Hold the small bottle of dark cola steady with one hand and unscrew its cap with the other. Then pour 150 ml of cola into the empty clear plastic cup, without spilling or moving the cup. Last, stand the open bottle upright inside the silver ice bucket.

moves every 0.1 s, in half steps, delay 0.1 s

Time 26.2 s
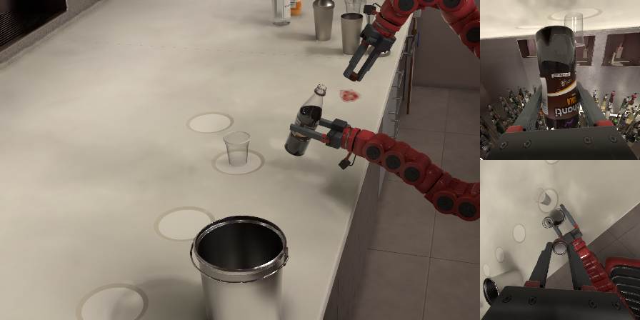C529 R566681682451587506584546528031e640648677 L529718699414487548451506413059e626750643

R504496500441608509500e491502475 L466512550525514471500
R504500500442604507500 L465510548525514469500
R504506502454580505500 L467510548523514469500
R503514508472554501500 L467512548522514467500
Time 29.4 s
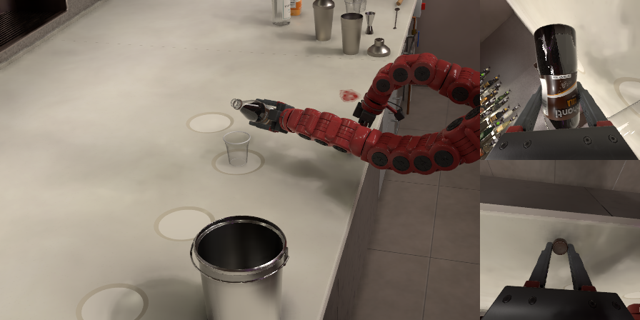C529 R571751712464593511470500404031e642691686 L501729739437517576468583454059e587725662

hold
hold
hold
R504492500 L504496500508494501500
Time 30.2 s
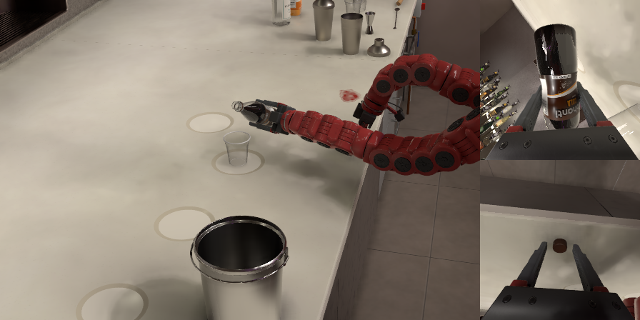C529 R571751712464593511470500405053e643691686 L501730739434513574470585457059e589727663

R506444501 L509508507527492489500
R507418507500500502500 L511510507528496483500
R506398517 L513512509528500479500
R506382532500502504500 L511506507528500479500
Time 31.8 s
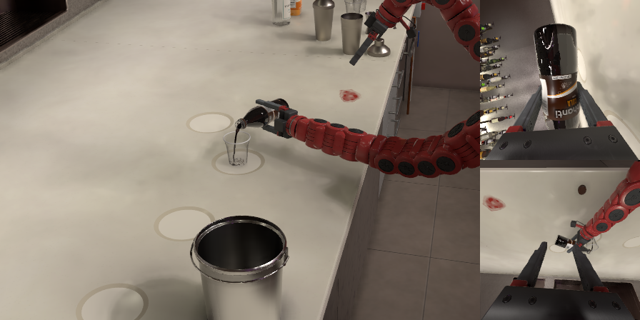C529 R575685731449583521461500408053e646653693 L503731742430502571491599488059e593731666

hold
L504490498502500498500
R504494500
hold
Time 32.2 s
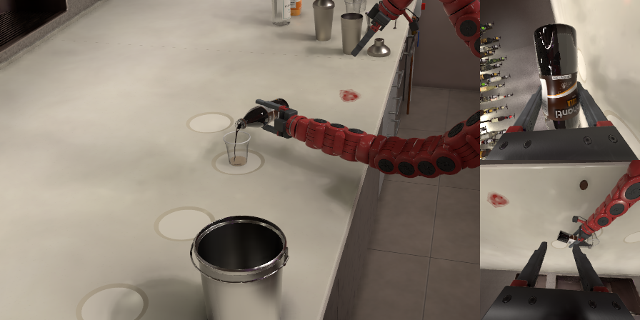C529 R576681732447582522461499408053e647651693 L503730742430502571491599489059e593731666

hold
hold
L504492498502500500500
hold
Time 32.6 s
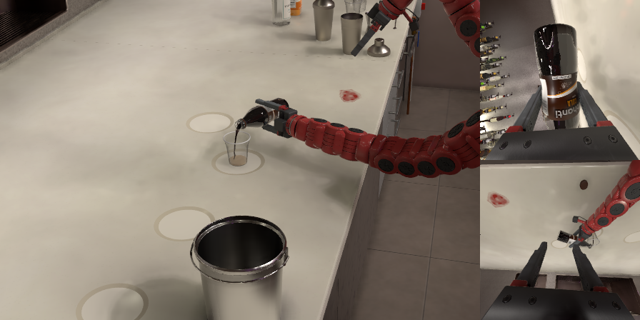C529 R576681732447582522461499408053e647651693 L503730742430502572492599489059e593730666

hold
L504490500
hold
hold
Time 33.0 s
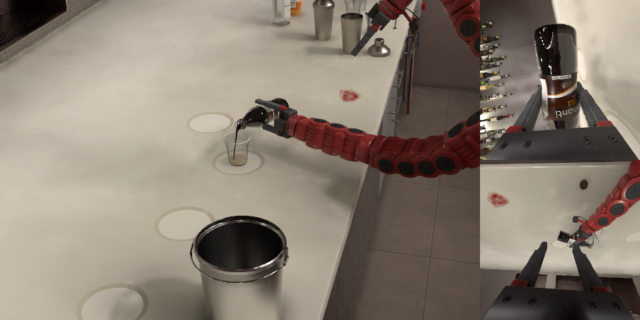C529 R576681732447582522461499408053e647651693 L502730742430502572492599490059e593731666

L506492497502500500500
L506492497
hold
L504490498502500498500
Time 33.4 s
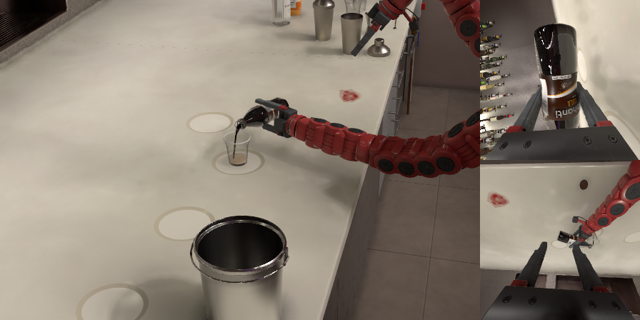C529 R576681732447582522461499408053e647651693 L503730742430502572492599490059e593731666

hold
hold
hold
hold
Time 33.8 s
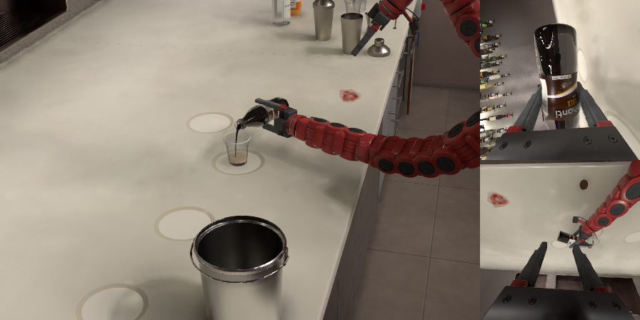C529 R576681732447582522461499408053e647651693 L502730742430502572493599491059e593730666

L506492499502500500500
hold
hold
hold
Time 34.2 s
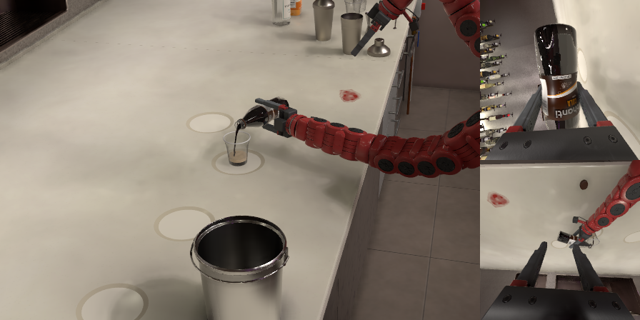C529 R576681732447582522461499408053e647651693 L503730742430502572493599491059e593730666

L504490498
hold
L504490498502500500500
hold
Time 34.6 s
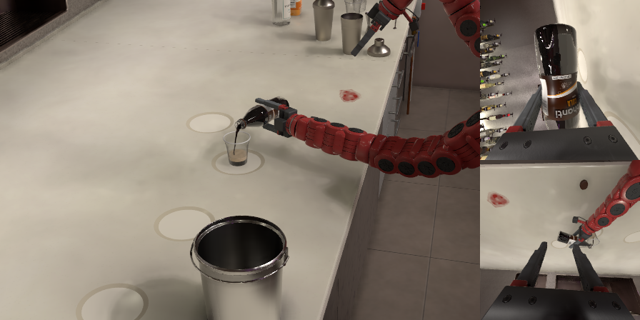C529 R576681732447582522461499408053e647651693 L503729742430501572493599492059e593730666

hold
hold
L504492498502500498500
hold
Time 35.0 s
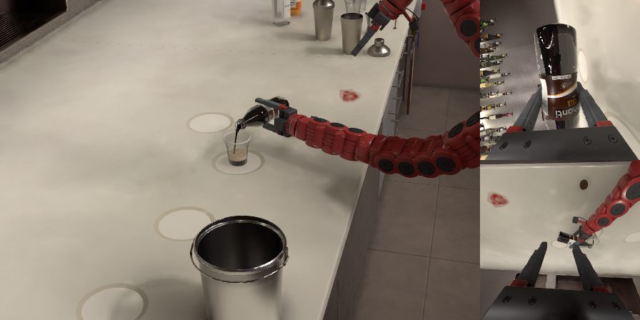C529 R576681732447582522461499408053e647651693 L503729742430501572494600492059e593730666

hold
L506490499
hold
hold
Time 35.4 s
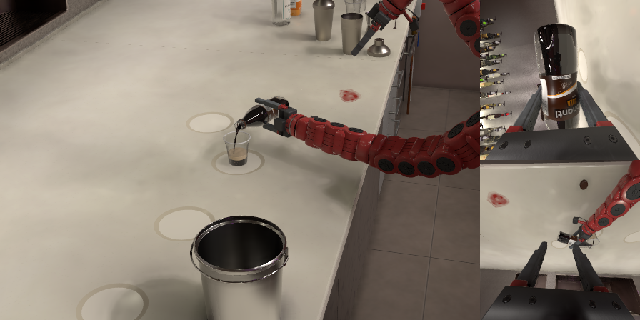C529 R576681732447582522461499408053e647651693 L502729742430501572495600493059e593730666

hold
L504492498502500500500
hold
hold
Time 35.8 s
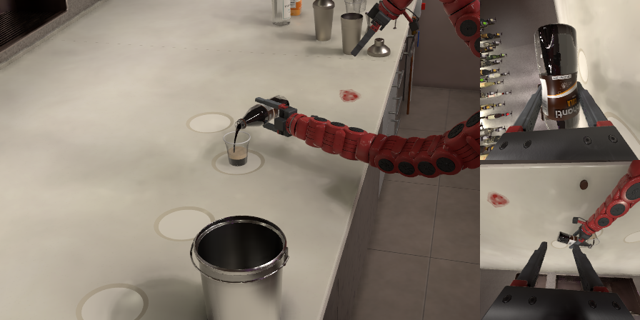C529 R576681732447582522461499408053e647651693 L503729742430501572495600493059e593730666

hold
hold
hold
hold
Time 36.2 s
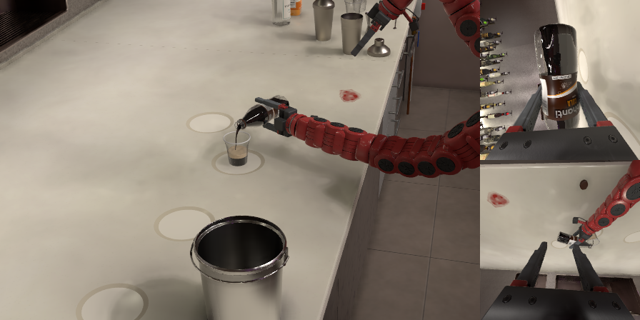C529 R576681732447582522461499408053e647651693 L503729742430501572495600494059e593730666

L506492499
L506490499
hold
hold
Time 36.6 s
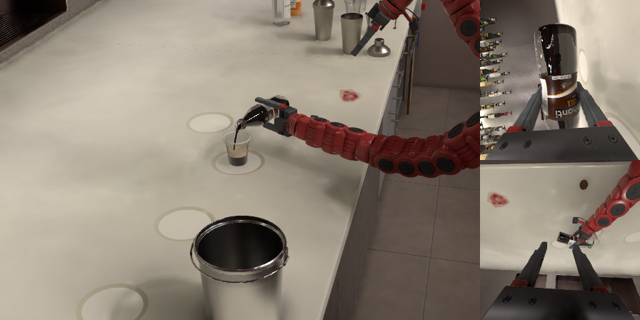C529 R576681732447582522461499408053e647651693 L503729742430501572495600494059e593730666

hold
hold
hold
R504496498502502500500 L504494498
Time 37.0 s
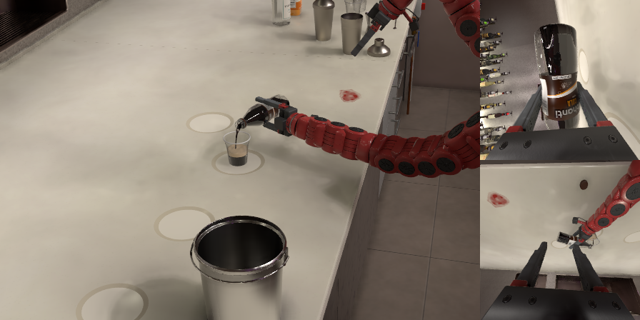C529 R576681732447582522461499408053e647651693 L503728742430501572495600494059e593730666

hold
L504494498500498498500
L504494498
hold
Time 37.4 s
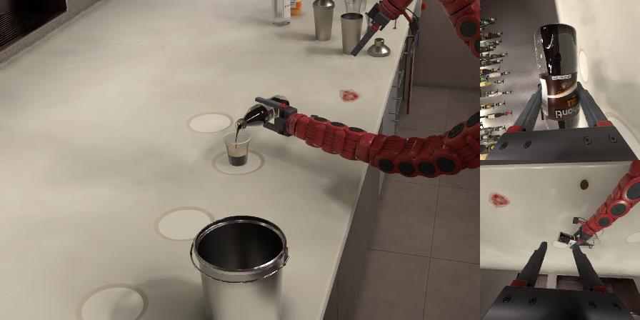C529 R576681732447582523460500408053e646651693 L503729742430501572495600494059e593730666

L504494498500500500500
hold
hold
hold
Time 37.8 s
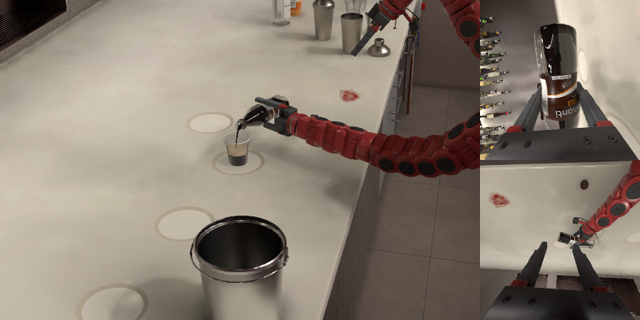C529 R576681732447582523460500408053e646651693 L503729742430502571496600493059e593730666

hold
hold
hold
hold
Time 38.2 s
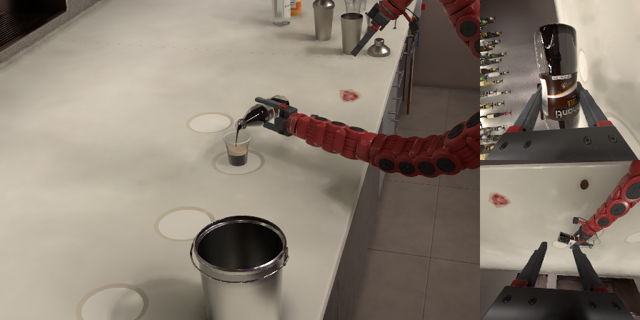C529 R576681732447582523460500408053e646651693 L503729742430502571495600493059e593730666

hold
hold
hold
hold
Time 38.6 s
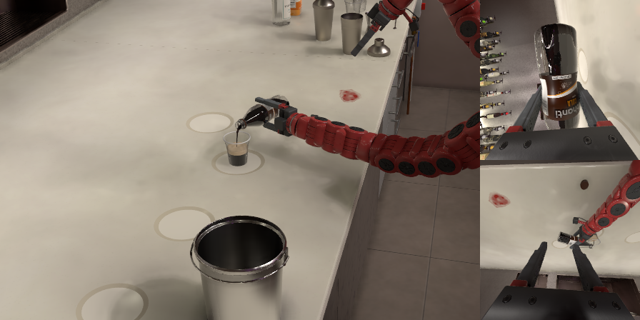C529 R576681732447582523460500408053e646651693 L503729742430502571495600493059e593730666

L506492497500500502500
hold
hold
L504494498
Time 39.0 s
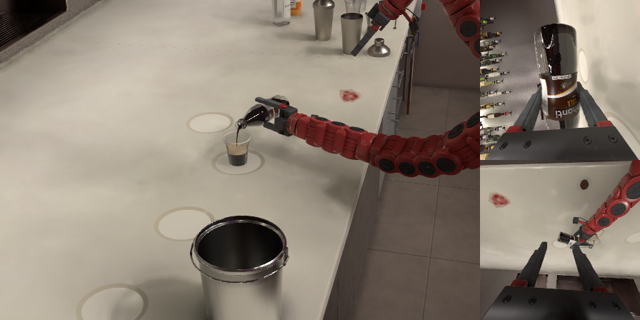C529 R576681732447582523460500408053e646651693 L503729742430501571495600493059e593730666

hold
hold
hold
hold
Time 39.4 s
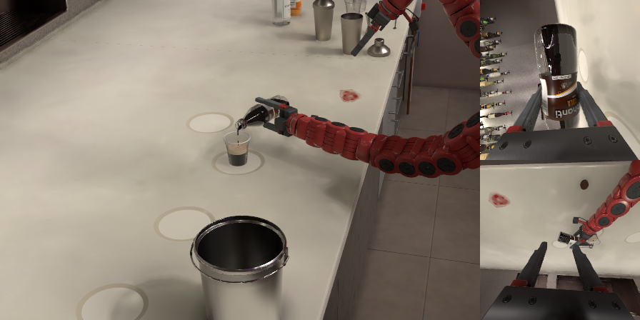C529 R576681732447582523460500408053e646651693 L503729742430501571495600493059e593730666

hold
hold
hold
hold
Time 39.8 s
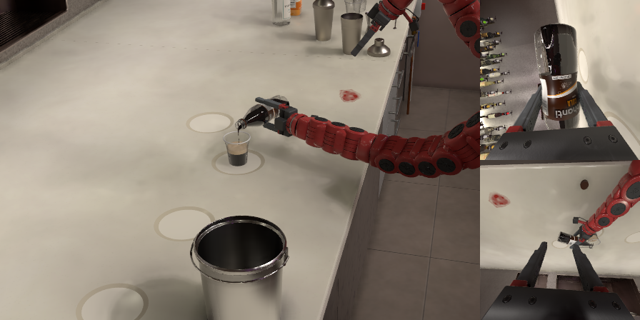C529 R576681732447582523460500408053e646651693 L503729742430501571495600493059e593730666

hold
L504492500500500498500
L504490500
L504490500500502498500
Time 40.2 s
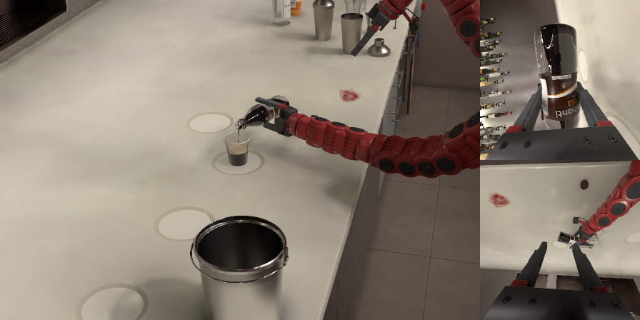C529 R576681732447582523460500408053e646651693 L503729742430501571495600493059e593730666

hold
hold
hold
hold
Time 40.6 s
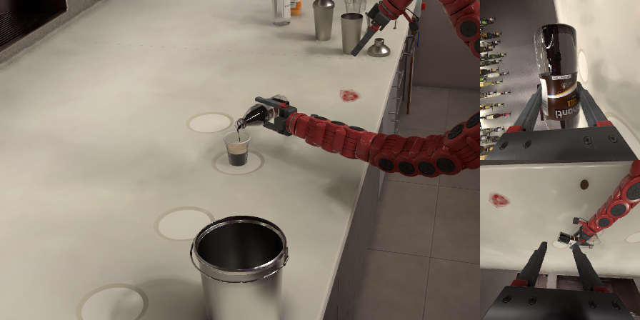C529 R576681732447582523460500408053e646651693 L503728742430502572496600493059e593729666

L504494500
L504498500496500504500
L504506498491500507500
L504514498484500514500
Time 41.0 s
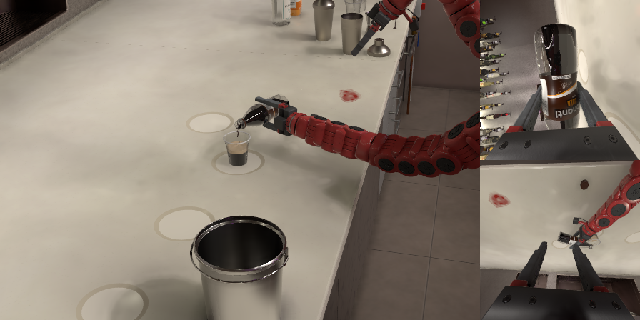C529 R576681732447582523460500408053e646651693 L503728742430502572495600493059e593729666

L501520494476498517500
L501516494472500521500
L499506492470500522500
L499494490470500522500
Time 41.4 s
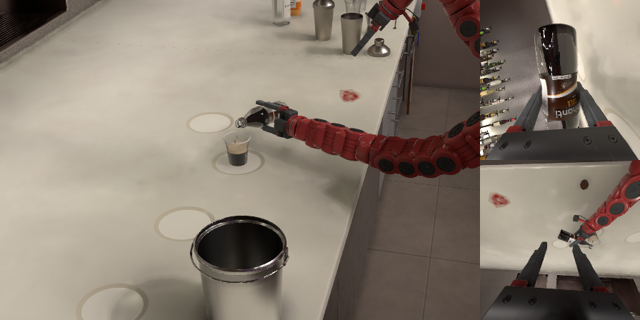C529 R576681732447582523460500408053e646651693 L503732742430504571488598482059e593731666

L497484490474500519500
L499480490478500517500
L499480492482500514500
hold
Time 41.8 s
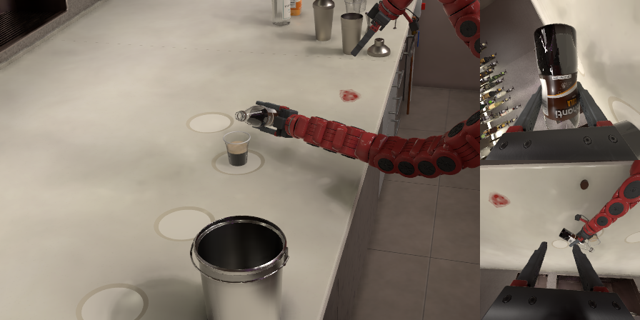C529 R576681732447582523460500408053e646651693 L502731741429507571477592468059e592730665

hold
hold
hold
hold
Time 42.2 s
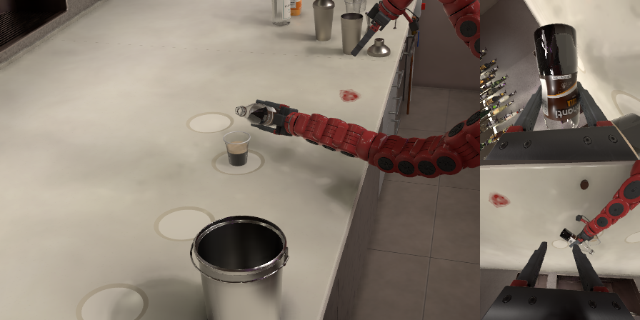C529 R576681732447582523460500408053e646651693 L501730740429508570474589463059e592730666

hold
hold
hold
hold
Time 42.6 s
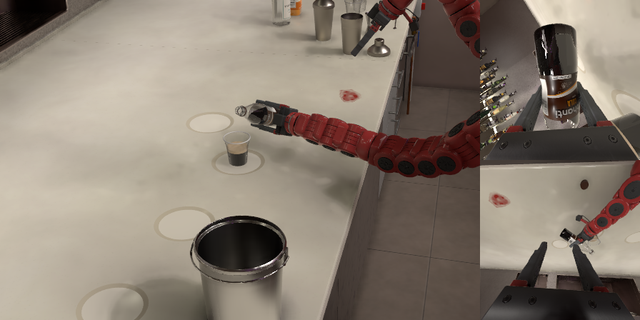C529 R576681732447582523460500408053e646651693 L501730740429508570474589463059e592730666

hold
L506500501509500495500
L506506503517500490500
L509514505524498483500
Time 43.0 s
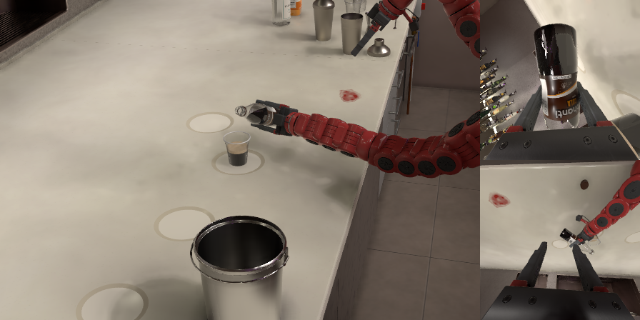C529 R576681732447582523460500408053e646651693 L501730740429508570474589463059e592730666

L509516507528500481500
L509504507528500479500
L509488505530500478500
L506470501528500479500
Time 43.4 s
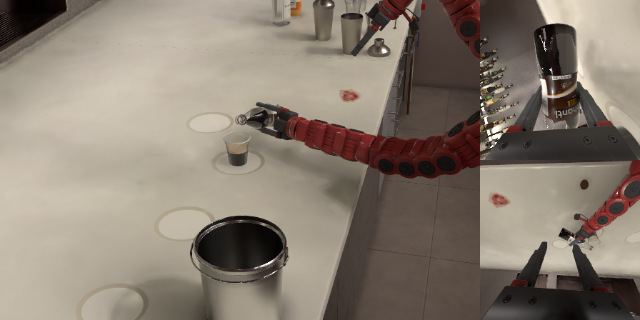C529 R576681732447582523460500408053e646651693 L502733742430505571482595476059e593731665

L506464501528500481500
L506466499522500485500
L506476499515500490500
L506482499509500495500
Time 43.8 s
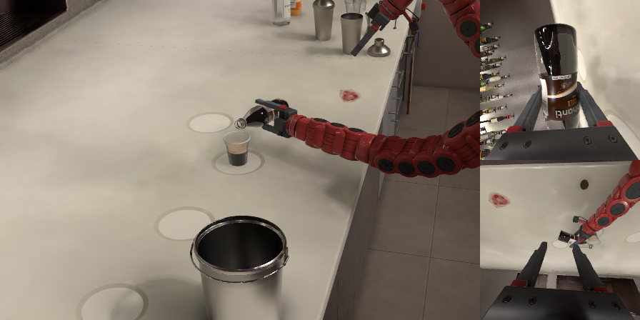C529 R576681732447582523460500408053e646651693 L502730742430502571493599490059e593730666

L506488497506500497500
L504488498504500498500
hold
hold
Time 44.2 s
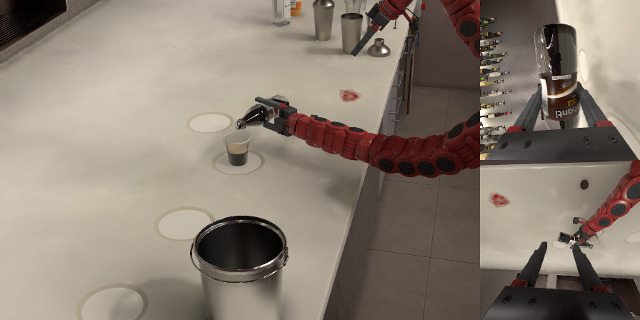C529 R576681732447582523460500408053e646651693 L503728742430501571495600494059e593730666

hold
hold
hold
hold
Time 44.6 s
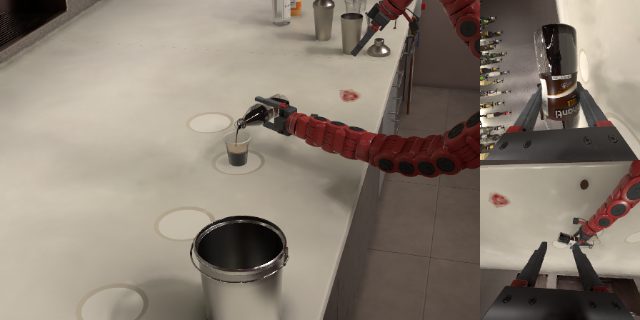C529 R576681732447582523460500408053e646651693 L503728742430501571496600494059e593730666

hold
hold
hold
hold
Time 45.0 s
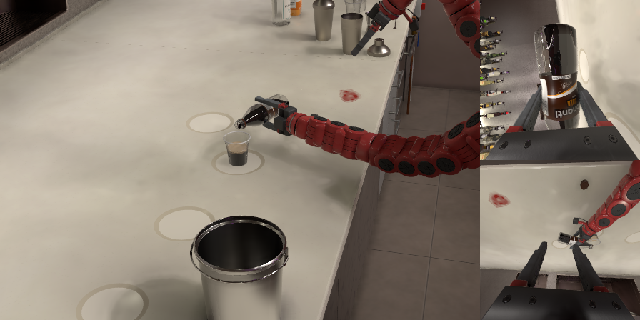C529 R576681732447582523460500408053e646651693 L503728742430501571496600494059e593730666

hold
hold
L504494498
L504500498496500502500
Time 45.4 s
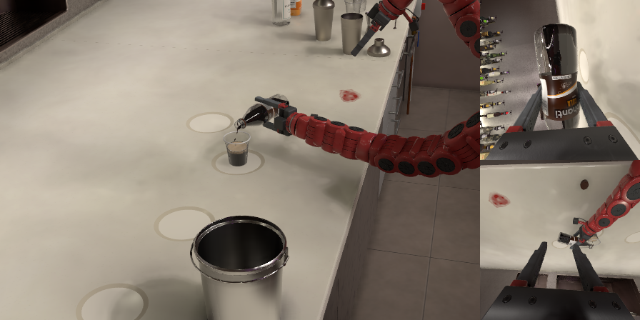C529 R576681732447582523460500408053e646651693 L503728742430501571496600494059e593730666

L504506498491500507500
L504514498482500514500
L504520496476500519500
L504518496472500521500
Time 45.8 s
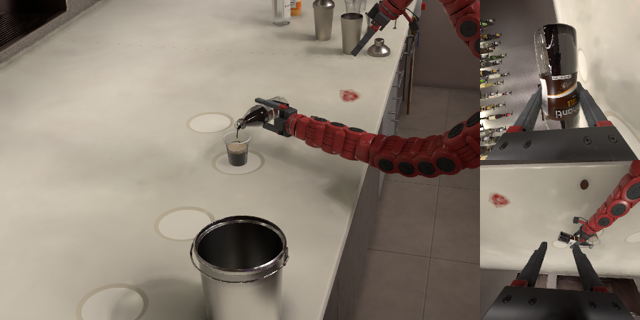C529 R576681732447582523460500408053e646651693 L502730742430502571493599490059e593730666

L499512492470498522500
L499496492470498522500
L499484492472500519500
L499480490478500517500
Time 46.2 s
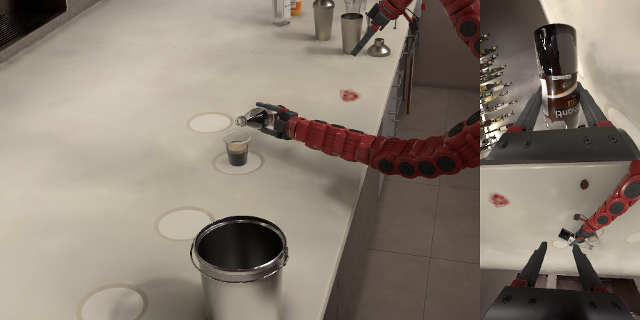C529 R576681732447582523460500408053e646651693 L502733741429505571482595475059e593731666

L499480490482500514500
hold
hold
hold
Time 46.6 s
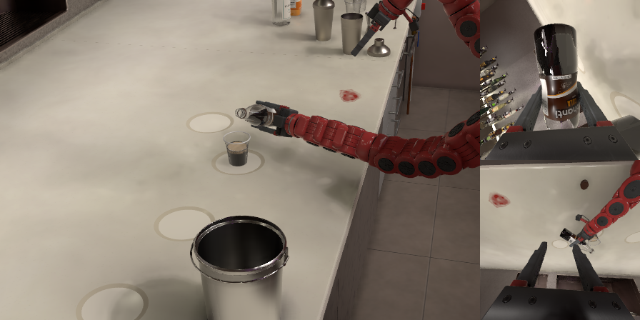C529 R576681732447582523460500408053e646651693 L501731740429507570474590464059e593730665

hold
hold
hold
hold
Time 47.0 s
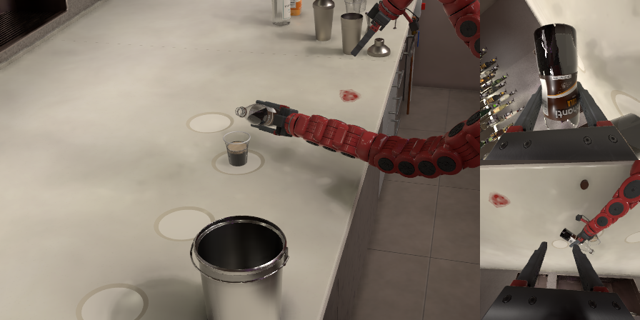C529 R576681732447582523460500408053e646651693 L501730740429507570473589463059e593730666

hold
hold
hold
hold
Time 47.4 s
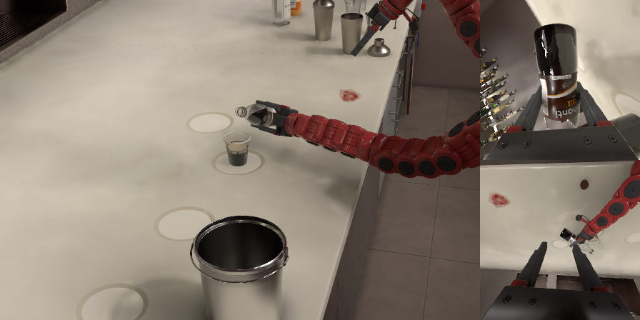C529 R576681732447582523460500408053e646651693 L501730740429507570473589463059e593730666

L501486490498500502500
L500480480
L495466458495500505500
L493456438491500507500
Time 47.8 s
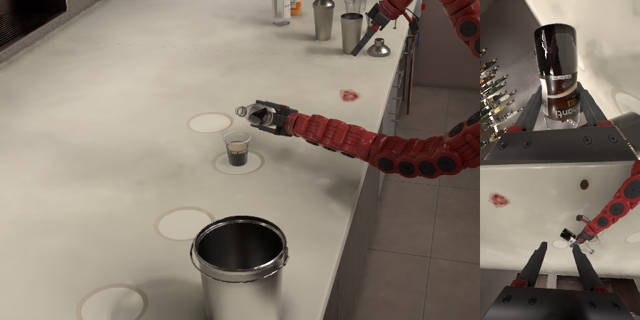C529 R576681732447582523460500408053e646651693 L501730739429508570473589463059e593730665

L490446417487498510500
L491440402485498512500
L489434392484496514500
L489432387482494514500
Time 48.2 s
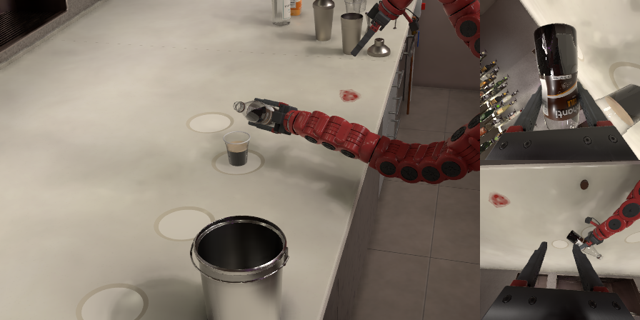C529 R576681732447582523460500408053e646651693 L500723728428509569470585457059e592730659

L489434385482492514500
L488436383480490514500
L486444379480488514500
L482456377478486515500
